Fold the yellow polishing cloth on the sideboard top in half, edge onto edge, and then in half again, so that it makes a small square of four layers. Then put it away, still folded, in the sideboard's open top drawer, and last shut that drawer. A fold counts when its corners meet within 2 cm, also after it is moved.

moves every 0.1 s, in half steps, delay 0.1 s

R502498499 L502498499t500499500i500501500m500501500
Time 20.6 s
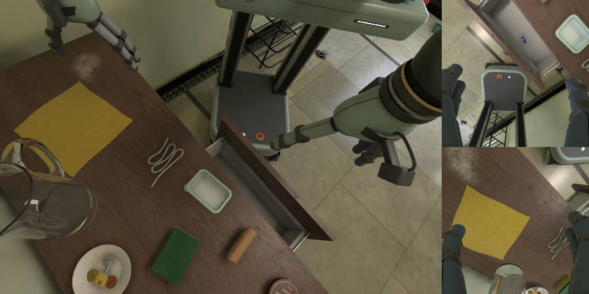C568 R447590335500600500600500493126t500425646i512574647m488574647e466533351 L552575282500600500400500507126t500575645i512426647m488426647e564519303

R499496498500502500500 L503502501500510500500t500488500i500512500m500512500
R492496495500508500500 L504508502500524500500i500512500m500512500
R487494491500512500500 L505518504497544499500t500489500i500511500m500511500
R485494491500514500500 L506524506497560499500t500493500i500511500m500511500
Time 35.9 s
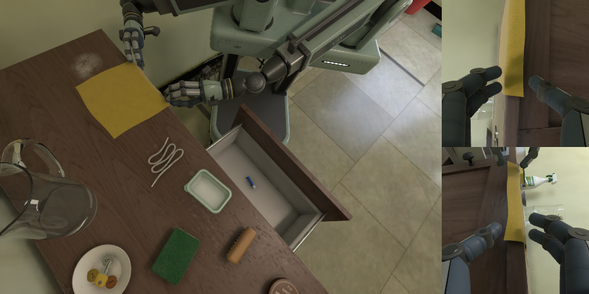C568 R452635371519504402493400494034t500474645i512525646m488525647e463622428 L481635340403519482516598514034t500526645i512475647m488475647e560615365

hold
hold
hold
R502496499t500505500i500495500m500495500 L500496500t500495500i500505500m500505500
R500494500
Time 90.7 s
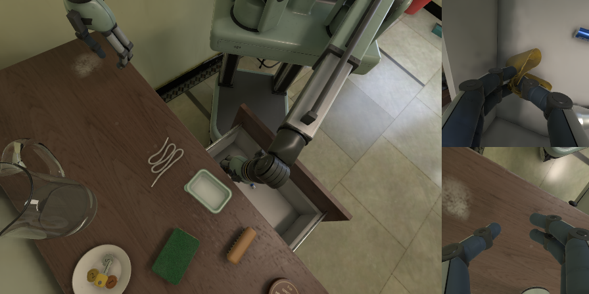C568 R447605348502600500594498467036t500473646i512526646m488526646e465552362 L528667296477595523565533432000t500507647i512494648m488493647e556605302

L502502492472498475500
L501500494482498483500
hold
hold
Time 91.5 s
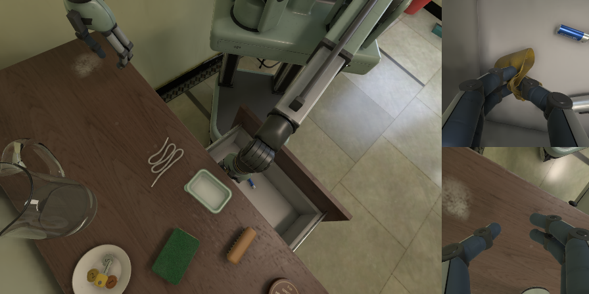C568 R447605348502600500594498467036t500473646i512526646m488526646e465552362 L528667295490599509569513429000t500507647i512494648m488493647e549604309

L508488521514490482500
L510494524516488480500
L511506521514490484500
L509514518511494488500
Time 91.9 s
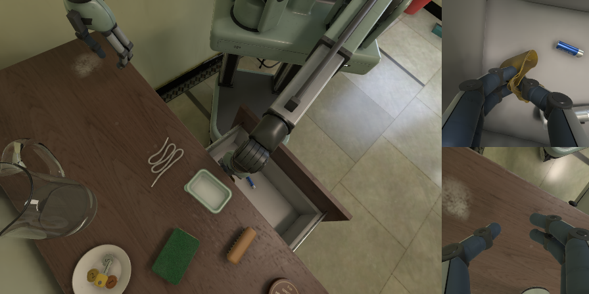C568 R447605348502600500594498467036t500473646i512526646m488526646e465552362 L529666298499599515574511434000t500507647i512494648m488493647e546603308

L506514510
L503508505502498496500
hold
hold
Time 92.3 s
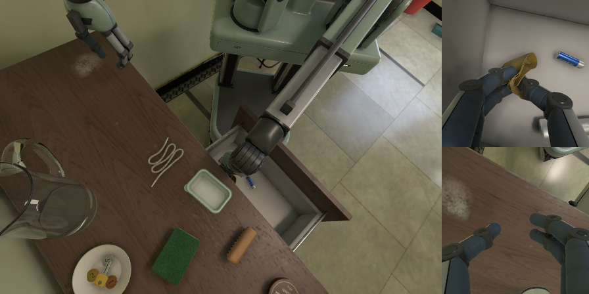C568 R447605348502600500594498467036t500473646i512526646m488526646e465552362 L531668300504598520577510437000t500507647i512494648m488493647e544605307

hold
hold
L503506493495508508500
L504514488492516514500
L505516482488520519500
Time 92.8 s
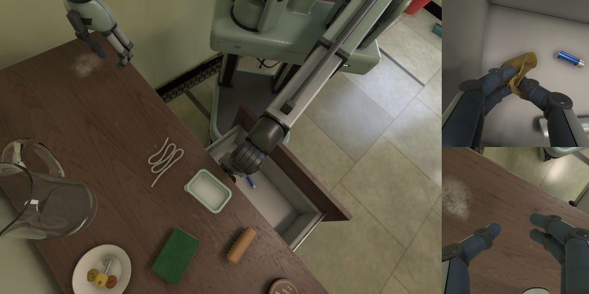C568 R447605348502600500594498467036t500473646i512526646m488526646e465552362 L531669300502598518575510435000t500507647i512494648m488493647e544605308

L503512479487522520500
L504508476487524520500
L506508475488524522500
L506508472491522522500
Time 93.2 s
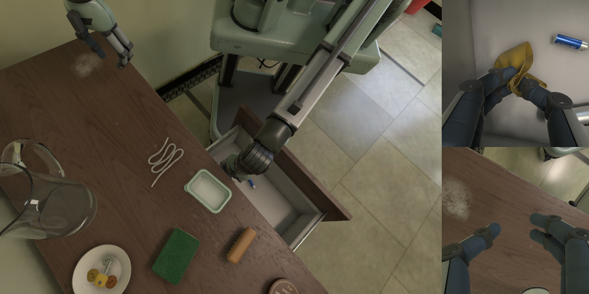C568 R447605348502600500594498467036t500473646i512526646m488526646e465552362 L531671296493599512564514425000t500507647i512494648m488493647e550607309

L510510470496518524500
L515512467504510521500
L518514468509504518500
L513510475509502514500
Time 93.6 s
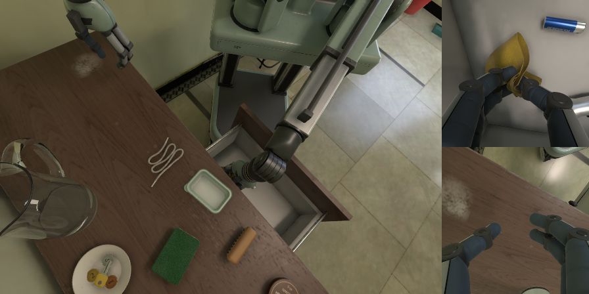C568 R447605348502600500594498467036t500473646i512526646m488526646e465552362 L532673291481597512555520419000t500507647i512494648m488493647e557609305

hold
hold
hold
hold
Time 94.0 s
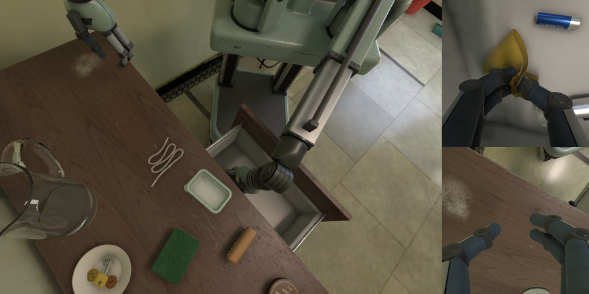C568 R447605348502600500594498467036t500473646i512526646m488526646e465552362 L533675289477596515553525419000t500507647i512494648m488493647e560611301

L504504500507494500500
L507510496514488500500
L508514495520484502500
L510514494523482502500
L512512497523482502500
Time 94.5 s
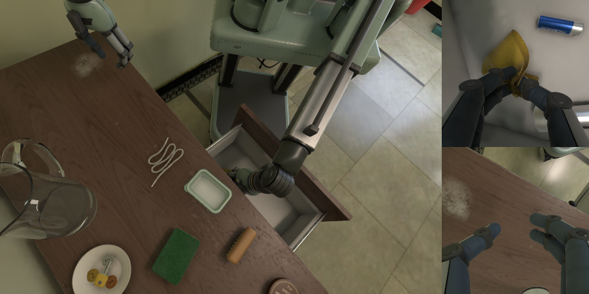C568 R447605348502600500594498467036t500473646i512526646m488526646e465552362 L534676288476595518556529423000t500507647i512494648m488493647e561613298

L513510499522482501500
L514510500520482502500
L515510502519480500500
L518508505519480497500
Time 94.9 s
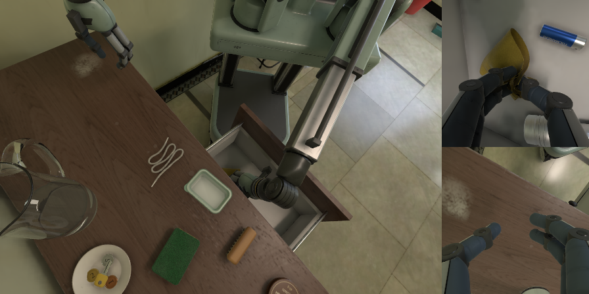C568 R447605348502600500594498467036t500473646i512526646m488526646e465552362 L536678288472592528564539433000t500507647i512494648m488493647e565617292

L517506508518480495500
L518504510516480492500
L519504512514480491500
L514502510510486494500
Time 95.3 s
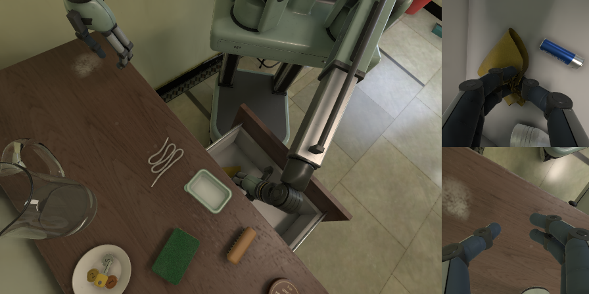C568 R447605348502600500594498467036t500473646i512526646m488526646e465552362 L539680290470589535572545448000t500507647i512494648m488493647e568619290

hold
hold
hold
hold
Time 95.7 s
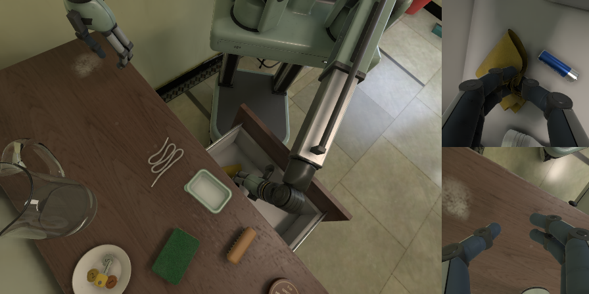C568 R447605348502600500594498467036t500473646i512526646m488526646e465552362 L540680291470588537577545454000t500507647i512494648m488493647e569620290

L508502497504500502500
L517504497505500504500
L525508494507500507500
L524508492507500507500
L517506494
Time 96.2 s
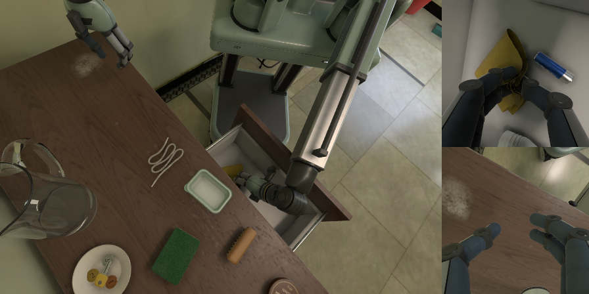C568 R447605348502600500594498467036t500473646i512526646m488526646e465552362 L542681291469586539576548456000t500507647i512494648m488493647e572622289

L508502497502500503500
hold
hold
hold
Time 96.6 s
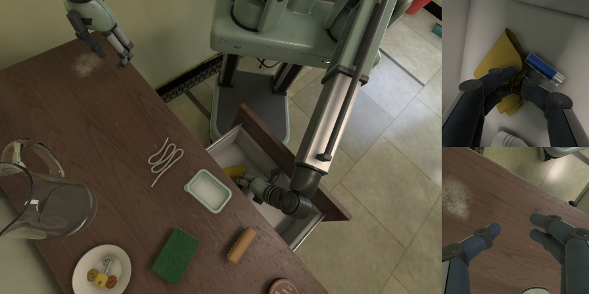C568 R447605348502600500594498467036t500473646i512526646m488526646e465552362 L544682290466585541575551457000t500507647i512494648m488493647e574623287

L503498493501500502500
L505500490504500502500
L508500486505500504500
L508500486506500506500t500490495i500509496m500507497
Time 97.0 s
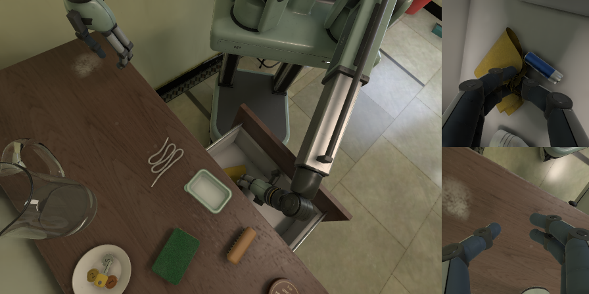C568 R447605348502600500594498467036t500473646i512526646m488526646e465552362 L545682289466584542574551457000t500507647i512494648m488493647e575624286

Lt500495497i500504497m500502498
Lt500506498i500494498m500494499
Lt500513498i500488498m500489499
Lt500514499i500487499m500488500
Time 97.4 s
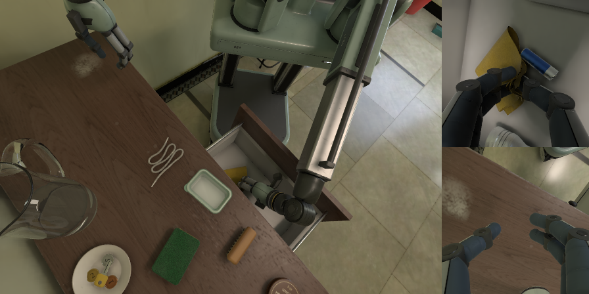C568 R447605348502600500594498467036t500473646i512526646m488526646e465552362 L545682287464582544573554458000t500507646i512493647m488492647e576625283

Li500491500m500492500
Lt500504500
Lm500499500
hold
L502498499
L501498497
L504496495
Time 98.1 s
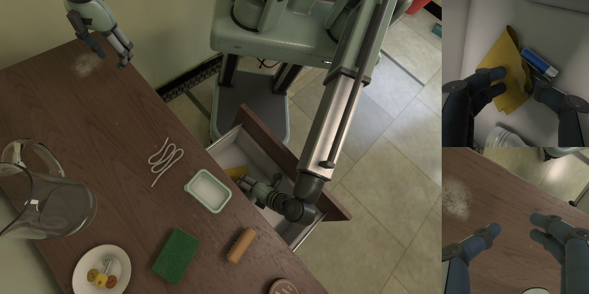C568 R447605348502600500594498467036t500473646i512526646m488526646e465552362 L545682287464582544573554458023t500521645i512481646m488481646e576625283

L506496491
L509494487
L511490484
L514486482
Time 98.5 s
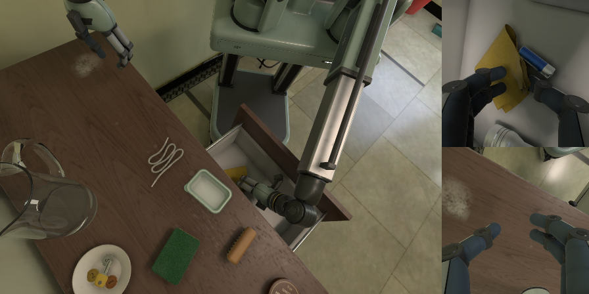C568 R447605348502600500594498467036t500473646i512526646m488526646e465552362 L546681286464582544573554458023t500521645i512481646m488481646e577624282

L515480479
L515474479
L512466481
L510460486
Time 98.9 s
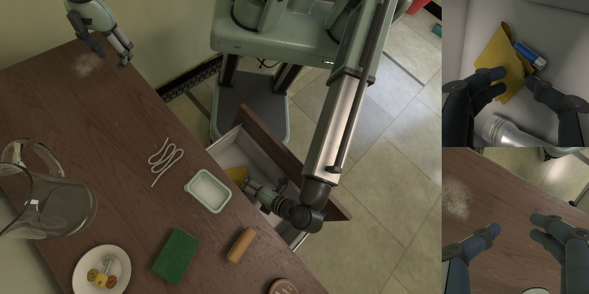C568 R447605348502600500594498467036t500473646i512526646m488526646e465552362 L548679283464582544573554458023t500521645i512481646m488481646e579622279

L508460490
L506470494
hold
hold
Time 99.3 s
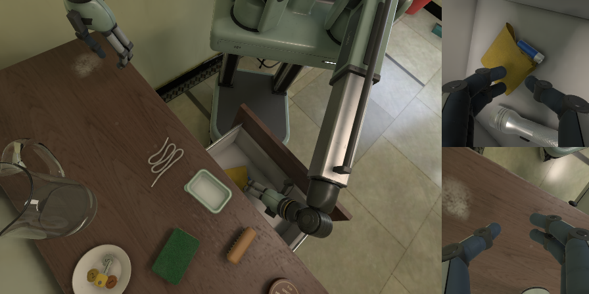C568 R447605348502600500594498467036t500473646i512526646m488526646e465552362 L550673281464582544573554458023t500521645i512481646m488481646e580617277

hold
L500498500
hold
L500482500t500498500i500501500m500501500
L501454502t500495498i500504499m500504499
L503418501t500499500i500501500m500501500
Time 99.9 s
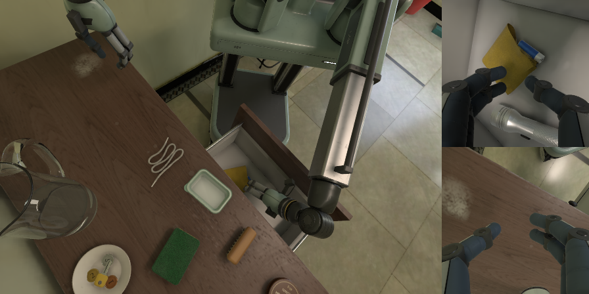C568 R447605348502600500594498467036t500473646i512526646m488526646e465552362 L550671281464582544573554458022t500520645i512481646m488481646e580616277

L503386501t500496499i500503499m500503499
L504366502t500501501i500499501m500499501
L504354502
L508352505500496500500t500502501
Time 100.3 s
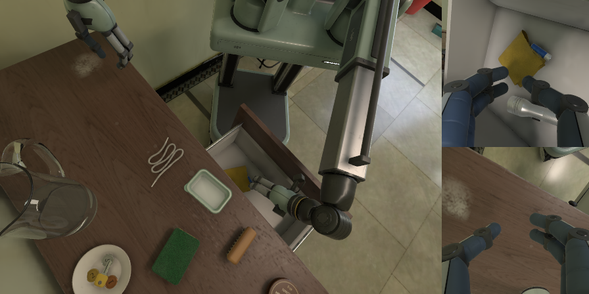C568 R447605348502600500594498467036t500473646i512526646m488526646e465552362 L550658281464582543573554458017t500517645i512483646m488483646e580602278

L516354507502488499500
L535380514503470501500
L558422520504450500500
L576460528504432500500
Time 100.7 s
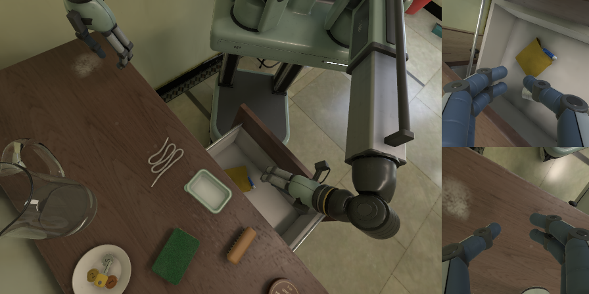C568 R447605348502600500594498467036t500473646i512526646m488526646e465552362 L552631282461583541576554463020t500519645i512482647m488482647e584581280

L585480529505424497500
L586488531505422497500
L586488531505422497500
L584488532505422497500
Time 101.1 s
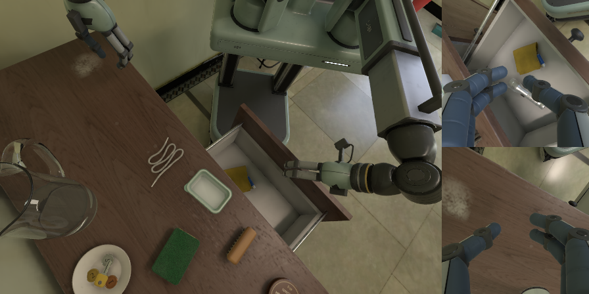C568 R447605348502600500594498467036t500473646i512526646m488526646e465552362 L565625286449582524585553499020t500519645i512482647m488482647e602577296

L584486532503420498500
L583498535503424498500
L586518538502430496500
L580550542505446497500
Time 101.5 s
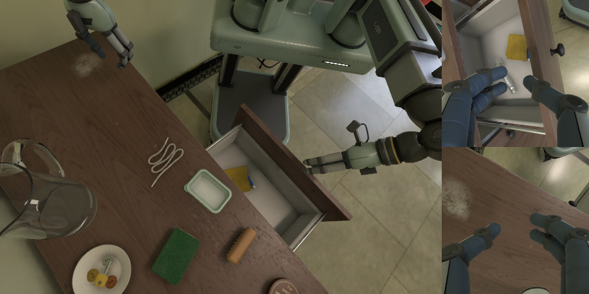C568 R447605348502600500594498467036t500473646i512526646m488526646e465552362 L580624291444583500576552539020t500519645i512482647m488482647e617576316

L569588542
L552608538
L538610530504500500500
L524600520
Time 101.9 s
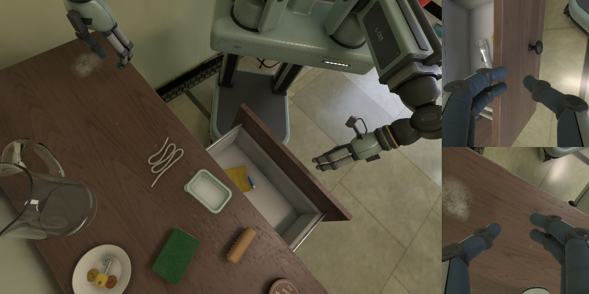C568 R447605348502600500594498467036t500473646i512526646m488526646e465552362 L591633297446583489566550556020t500519645i512482647m488482647e625585329

L514590510502502499500
L504582502497500499500
L500574500496498498500
L497556499
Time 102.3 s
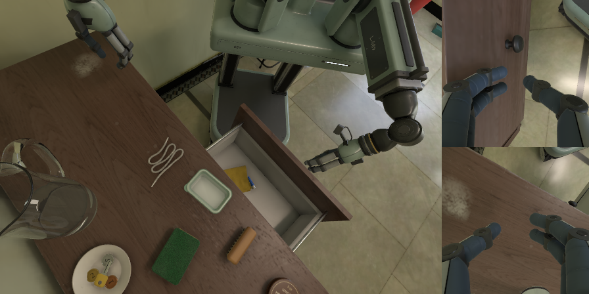C568 R447605348502600500594498467036t500473646i512526646m488526646e465552362 L595651300446583490566549557020t500519645i512482647m488482647e628598331

L497532499
hold
hold
hold
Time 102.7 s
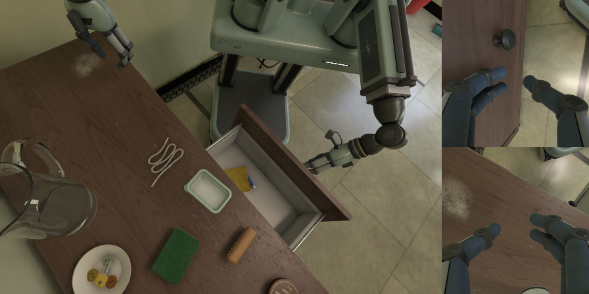C568 R447605348502600500594498467036t500473646i512526646m488526646e465552362 L594660300446584489566550557020t500519645i512482647m488482647e627603332

L489498490
L478498481
L469498473
L465498467
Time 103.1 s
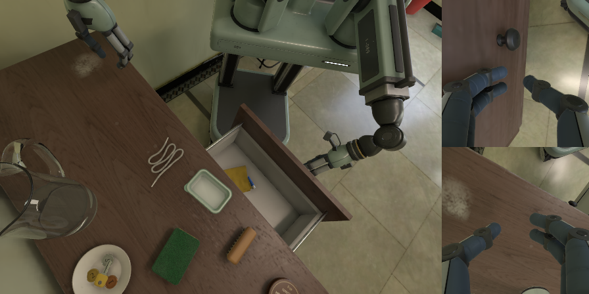C568 R447605348502600500594498467036t500473646i512526646m488526646e465552362 L593660299447584489566550557020t500519645i512482647m488482647e626603330

L460498463
L453498459m500498500
L442502449m500492502
L436502443i500495501m500489502
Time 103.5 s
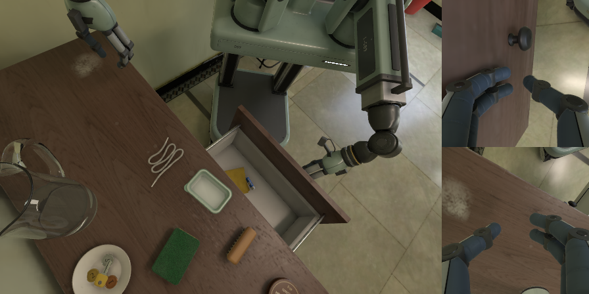C568 R447605348502600499594498467036t500473646i512526646m488526646e465552362 L586659293446584488566550556013t500519645i512486646m488490644e621603325

L433502443i500494501m500488503
L433502443i500493501m500486503
L433502443i500493501m500485503
L432500441i500493502m500484504
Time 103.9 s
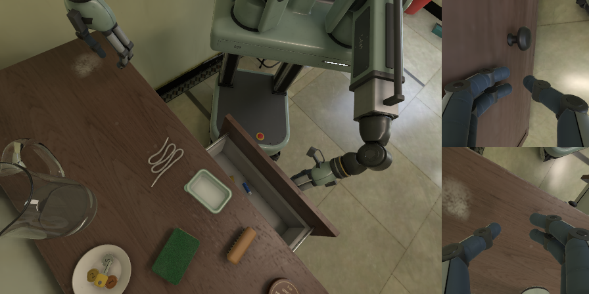C568 R447605348502600500594498467036t500473646i512526646m488526646e465552362 L576660284446584488566550557015t500519645i512485646m488488645e613604316

L432500441m500484504
L433500443i500494501m500484503
L433498443m500484503
L435498442m500484503
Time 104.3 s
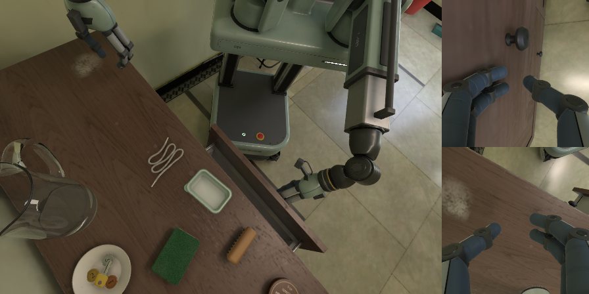C568 R447605348502600500594498467036t500473646i512526646m488526646e465552362 L566660275447584489566550557019t500519645i512481647m488485646e605605307

L436498443i500496501m500484503
L438498447
L447498453i500497501
L458498463m500484502
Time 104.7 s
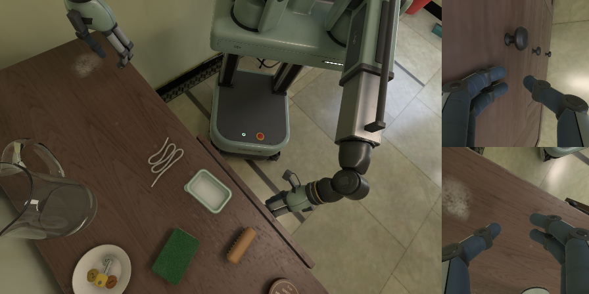C568 R447605348502600500594498467036t500473646i512526646m488526646e465552362 L556660267447584489566550557020t500519645i512480647m488483647e596605298

L472498475i500498500
Li500499500m500484502
hold
Li500501500
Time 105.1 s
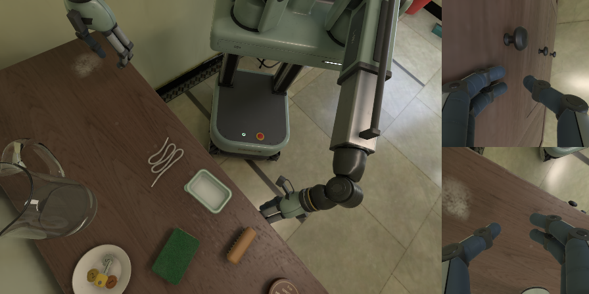C568 R447605348502600500594498467036t500473646i512526646m488526646e465552362 L552660263447584489566550557021t500519645i512479647m488482647e592605294

hold
Li500501500
Li500502500
L493496493
